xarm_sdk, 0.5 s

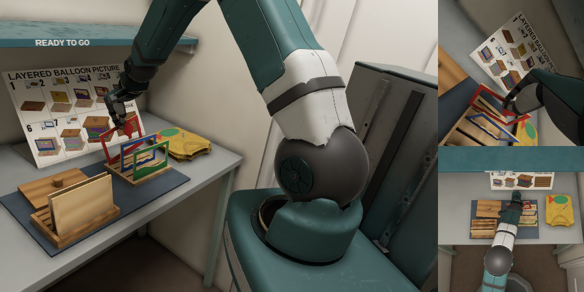R 307 -572 170, -11 -12 -99, 56 -83 4, 0, tips 15 38 124, 16 53 126, 7 44 65. Base. Camera 305 258 534, -33 -83 -44, -94 30 15
arm.set_servo_cartesian([307.0, -572.4, 170.4, 177.8, 9.1, 33.7])
arm.set_gripper_position(0)
arm.move_thumb(15.2, 38.0, 124.1)
arm.move_index(16.4, 52.6, 125.7)
arm.move_middle(6.5, 44.1, 64.6)
base.move(0.0, 0.0, 0.0)

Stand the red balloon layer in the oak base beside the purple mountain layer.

arm.set_servo_cartesian([345.8, -557.6, 176.2, 184.0, 14.8, 48.7])
arm.move_thumb(15.3, 44.4, 122.2)
arm.move_index(17.7, 46.6, 122.9)
arm.move_middle(6.5, 44.1, 64.4)
base.move(-0.1, 0.0, 0.0)
